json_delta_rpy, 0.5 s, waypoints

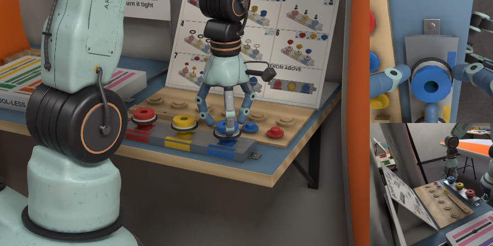R 332 9 917, 0 0 -100, -97 24 0, 55, tips 0 -35 146, 31 17 146, -31 18 146. Camera -546 -739 1431, 65 64 -41, 69 -72 -4

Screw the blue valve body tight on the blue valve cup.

{"arm": {"position": {"x": 0.0, "y": -0.1, "z": 0.1}, "rotation": {"roll": 0.0, "pitch": 0.0, "yaw": -1.7}, "grip": 0.27, "thumb": {"thumb_x": 0.0, "thumb_y": 8.3, "thumb_z": 0.0}, "index": {"index_x": -6.8, "index_y": -3.5, "index_z": 0.0}, "middle": {"middle_x": 6.9, "middle_y": -4.1, "middle_z": 0.0}}}
